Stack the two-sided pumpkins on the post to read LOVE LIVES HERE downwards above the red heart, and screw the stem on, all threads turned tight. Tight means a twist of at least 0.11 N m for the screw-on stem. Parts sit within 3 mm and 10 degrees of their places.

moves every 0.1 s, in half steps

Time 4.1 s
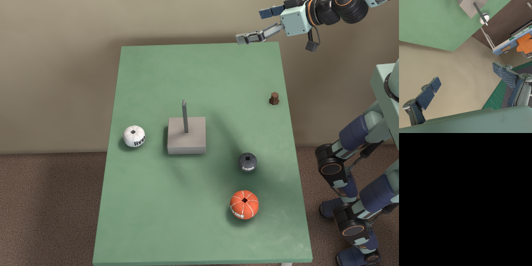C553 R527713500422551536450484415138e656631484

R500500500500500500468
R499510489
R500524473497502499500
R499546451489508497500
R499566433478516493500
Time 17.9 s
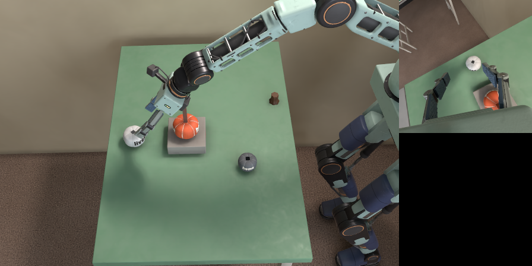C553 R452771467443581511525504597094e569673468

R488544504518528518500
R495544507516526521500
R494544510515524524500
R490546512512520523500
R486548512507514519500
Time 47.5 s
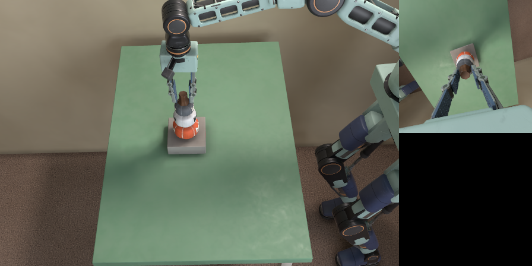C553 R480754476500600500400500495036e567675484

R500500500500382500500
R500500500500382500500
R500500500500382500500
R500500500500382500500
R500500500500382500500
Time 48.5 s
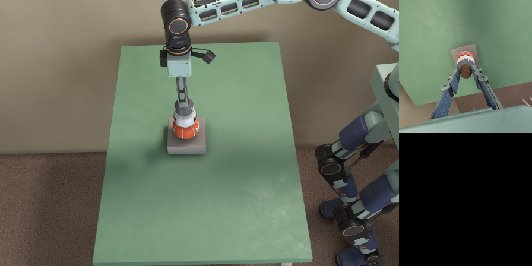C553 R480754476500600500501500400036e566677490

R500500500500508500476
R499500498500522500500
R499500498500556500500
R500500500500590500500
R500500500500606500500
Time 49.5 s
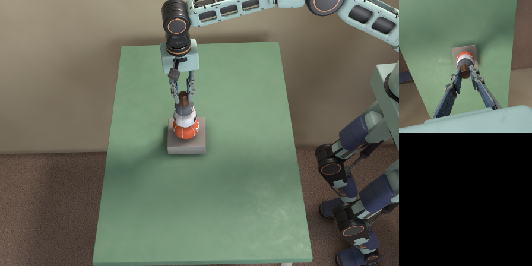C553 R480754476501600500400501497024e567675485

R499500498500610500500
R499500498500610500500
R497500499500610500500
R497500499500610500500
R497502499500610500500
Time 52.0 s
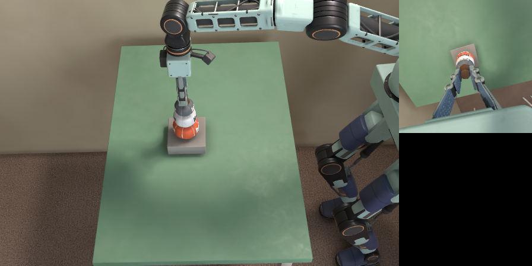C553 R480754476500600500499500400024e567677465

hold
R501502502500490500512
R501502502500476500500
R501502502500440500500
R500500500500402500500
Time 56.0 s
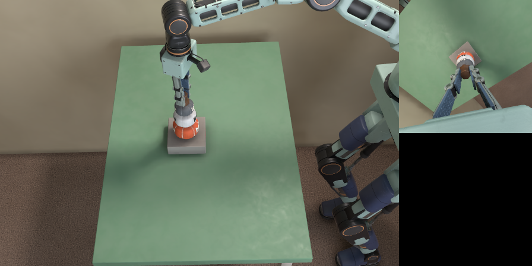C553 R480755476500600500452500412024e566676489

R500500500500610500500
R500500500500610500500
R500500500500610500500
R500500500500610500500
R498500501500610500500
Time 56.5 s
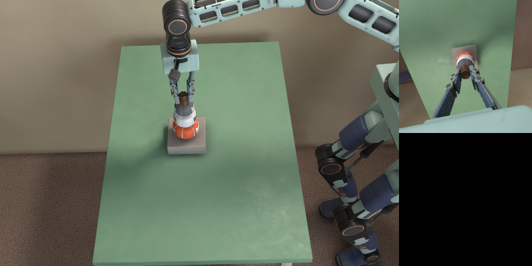C553 R480755476500600500400500497024e567674485

R498500501500610500500
R498500501500610500500
R498500501500610500500
R497500499500610500500
R498500501500610500500
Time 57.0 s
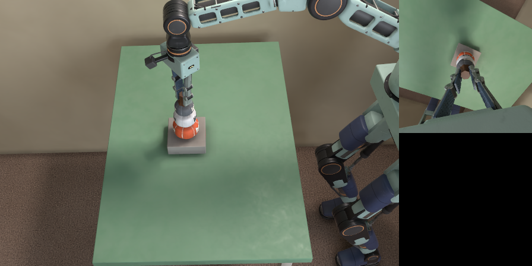C553 R480755476500600500447500585024e567674481

R498500501500610500500
R498500501500610500500
R498500501500610500500
R498500501500610500500
R498502501500606500500
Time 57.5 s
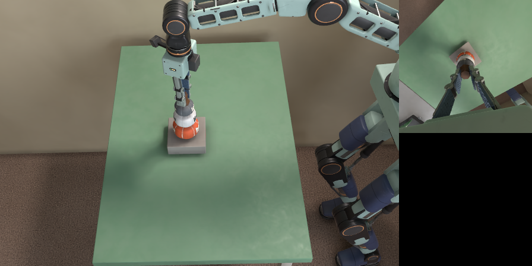C553 R480755476500600500536500593024e567674476

R498502501500578500500
R498502501500552500500
R498502501500540500500
R499502503500536500500
R499502503500536500500
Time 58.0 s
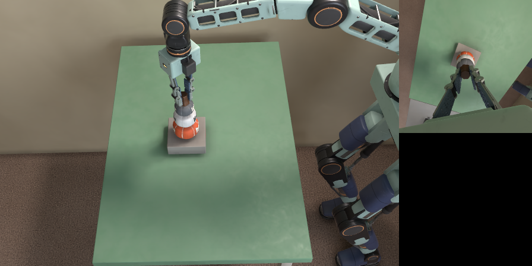C553 R480755476501600500581500559024e567674474

R499502503500540500500
R499502503500566500500
R499502503500594500500
R499502503500608500500
R499502503500610500500
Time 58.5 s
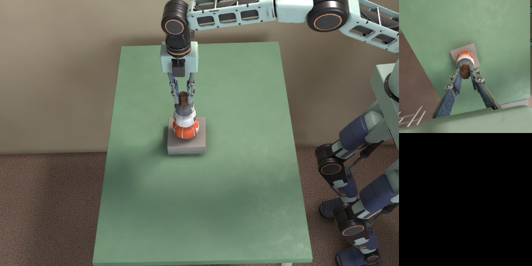C553 R480755476500600499599500485024e567675471

R499502503502610499500
R499502503502610499500
R499502503502610499500
R501502502502610499500
R501502502500610500500
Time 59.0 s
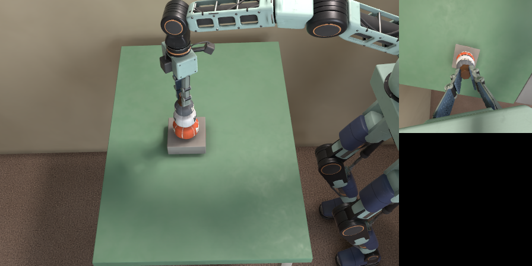C553 R480755476500600500537500407024e567676467

R501502502500602500500
R501502502502564499500
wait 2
R501502502500500500500
hold
R501502502500498500512
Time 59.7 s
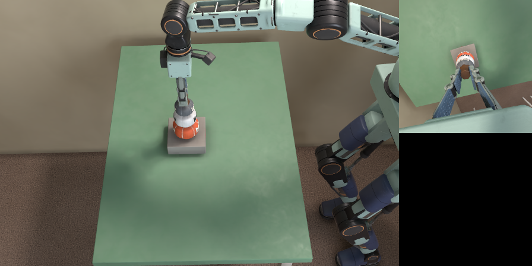C553 R480755476500600500499500400024e567677465

R501502502500492500500
R501502502500478500500
R499500498500440500500
R499500498500402500500
R500498500500386500500
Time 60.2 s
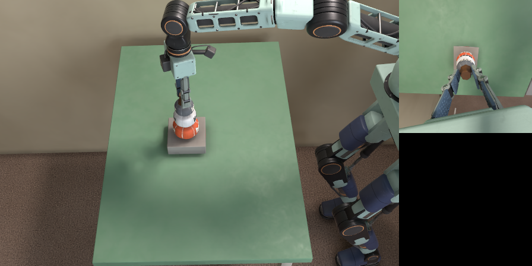C553 R480755476500600500541500409036e567676467

R500498500500382500500
R500500500500382500500
R499500498500380500500
R500500500500382500500
R500500500500384500500
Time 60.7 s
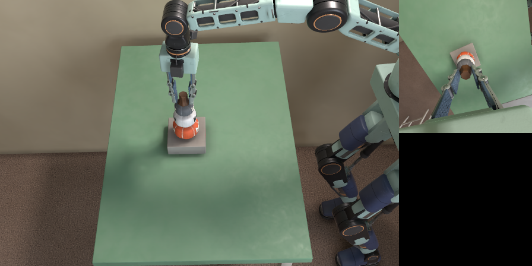C553 R480755476500600500600500497036e567675471

R500500500500382500500
R500498500500380500500
R500500500500382500500
R500500500500382500500
R500500500500382500500
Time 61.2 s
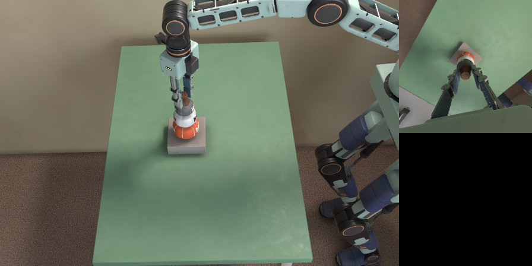C553 R480755476500600500557500582036e567674476

R500500500500382500500
R500500500500382500500
R500500500500380500500
R500500500500382500500
R500500500500384500500
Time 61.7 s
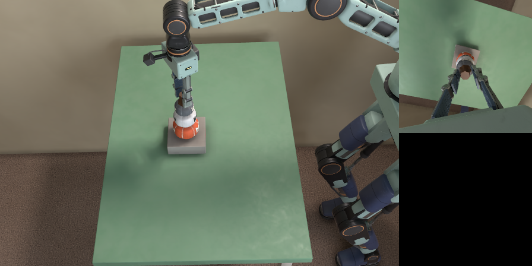C553 R480755476500600500442500581036e567674481

R500500500500382500500
R500500500500382500500
R500500500500380500500
R500500500501382502500
R500500500501382502500
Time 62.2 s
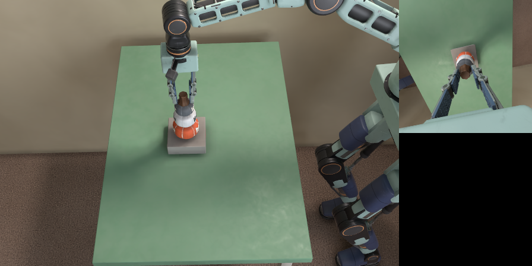C553 R480755476500600500401500483036e567675486

R500498500502384499500
R500500500502382499500
R498500501500382500500
R500500500500380500500
R500500500500390500500
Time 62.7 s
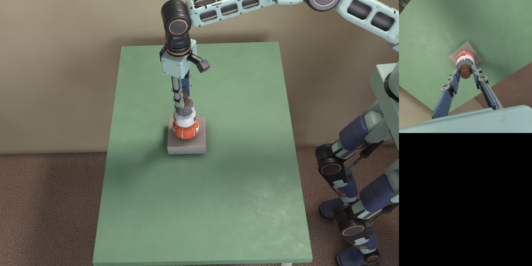C553 R480755476500600500471500404036e566676490

R500502500500432500500
R500500500500476500500
R500500500
hold
R500500500500502500476
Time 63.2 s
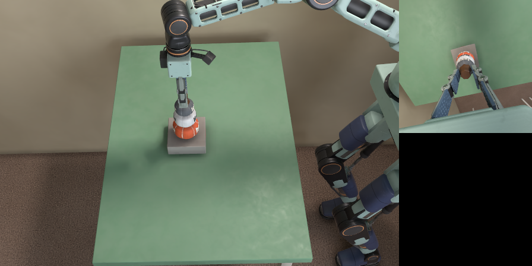C553 R480755476500600500501500400036e566677491

R500500500500508500500
R500500500500522500500
R499500503500558500500
R500500500500592500500
R500500500500608500500
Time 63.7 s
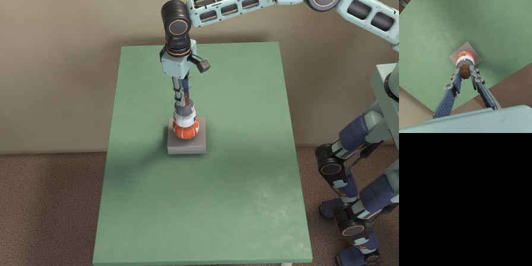C553 R480755476500600500452500412024e566676489

R500500500500610500500
R500500500500610500500
R500500500500610500500
R500500500500608500500
R500500500500610500500
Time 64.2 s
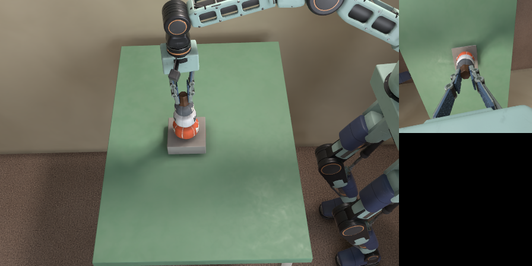C553 R480755476500600500400500497024e567675485

R498500501500610500500
R498500501500610500500
R497502499500608500500
R497502499500606500500
R497502499500580500500
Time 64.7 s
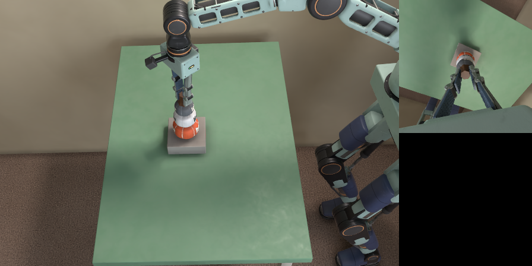C553 R480755476500600500437500578024e567674481

R498502501500552500500
R498502501500538500500
R498502501500536500500
R498502501500536500500
R498502501500540500500
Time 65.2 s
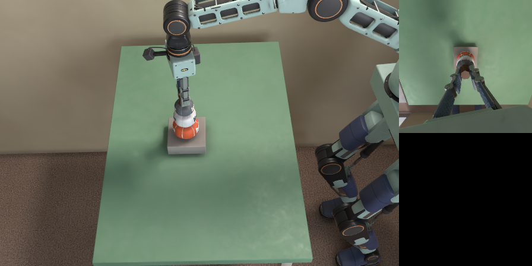C553 R480755476500600500477500597024e567674479

R498502501500566500500
R498502501500594500500
R498502501500608500500
R498502501500610500500
R498502501500610500500
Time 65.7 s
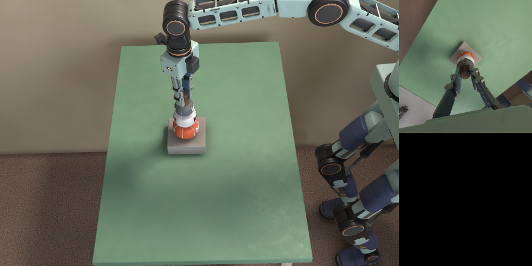C553 R480755476500600500555500584024e567674475

R498502501500610500500
R499502503500612500500
R499502503500610500500
R499502503500610500500
R499502503500608500500
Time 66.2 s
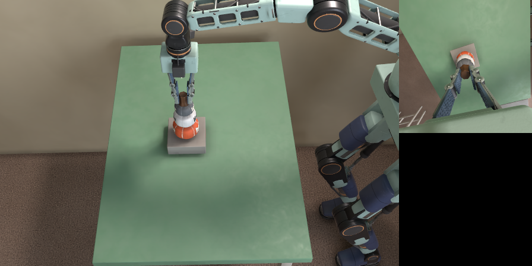C553 R480755476500600500600500495024e567675471

R499504503500610500500
R499504503502612499500
R499504503502610499500
R501504502502610499500
R501504502500610500500
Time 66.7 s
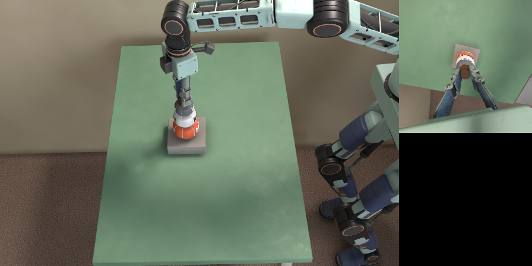C553 R480755476500600500538500407024e567676467

R501504502500604500500
R501504502502564499500
R501504502501524497500
hold
R501504502500500500500
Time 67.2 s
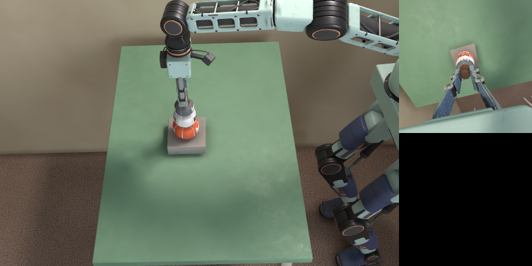C553 R480755476500600500499500400023e567677465

hold
hold
R501504502500490500512
R501504502500476500500
R501504502502442499500
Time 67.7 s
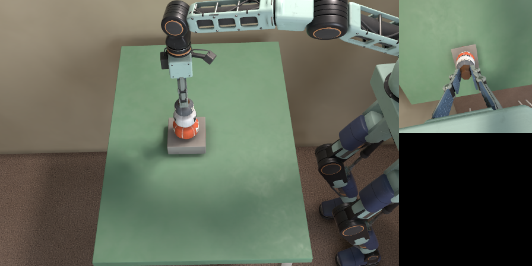C553 R480756476500600500512500401035e567677465

R500500500500408500500
R499498498500392500500
R500498500500390500500
R500500500500390500500
R500500500500388500500e500498509
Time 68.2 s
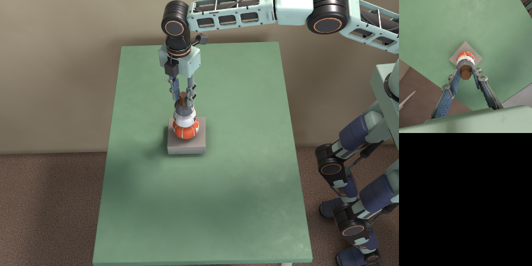C553 R480756476500600500590500457036e567675469

R500500500500390500500
R499500498500390500500
R500500500500390500500
R500500500500388500500
R500500500500390500500
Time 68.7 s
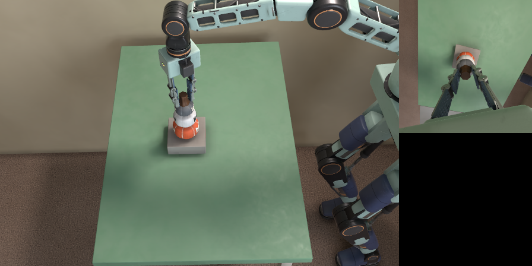C553 R480756476500600500582500557036e567675473

R500498500500390500500
R500498500500390500500
R500500500500390500500
R500500500500390500500
R500500500500396500500
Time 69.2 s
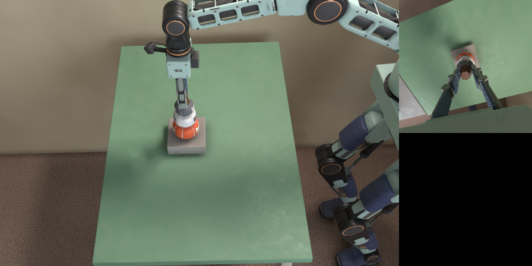C553 R480755476500600500494500600036e567674477

R500500500500434500500
hold
hold
hold
R500500500500508500476
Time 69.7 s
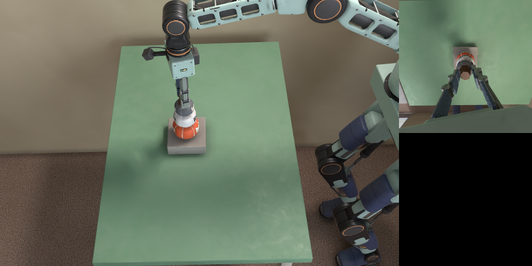C553 R480755476500600500476500597036e567674478

R500500500500522500500
R500500500500556500500
R500500500500590500500
R501500502500606500500
R500500500500608500500
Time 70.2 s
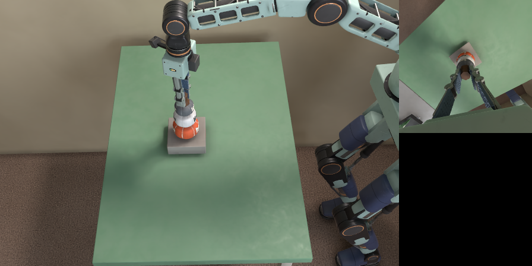C553 R480755476500600500534500594024e567674476

R500502500500608500500
R500502500500608500500
R500502500500608500500
R500502500500604500500
R500502500500586500500
